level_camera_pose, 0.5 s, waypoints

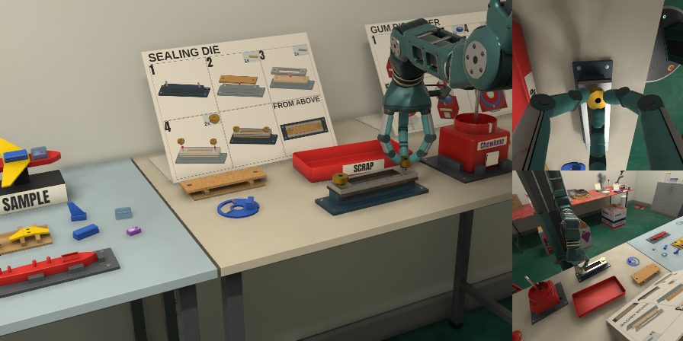R 281 441 1166, 0 99 -11, -12 -11 -99, 21, tips 0 -21 153, 15 9 150, -16 9 151. Base. Camera 517, -1 37 93, 100 4 0
R570610541500599489488489401021t500500500i500500500m500500500 B500500500

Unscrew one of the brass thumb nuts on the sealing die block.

R570610541499599489489489401003t500519491i485489491m518488489
